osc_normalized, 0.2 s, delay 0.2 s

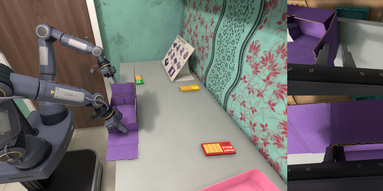R 522 -117 823, 47 -1 -88, 1 100 0, 3. L 481 162 915, 37 -46 -81, 20 89 -42, 29. Base. Camera 588 -649 1402, 6 81 -58, 99 -11 -4

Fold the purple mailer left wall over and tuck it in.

[0.000, 0.000, 0.000, 0.000, 0.000, 0.000, 1.00, 0.136, -0.120, -0.072, 0.045, 0.014, 0.019, -0.31, 0.000, 0.000, 0.000]
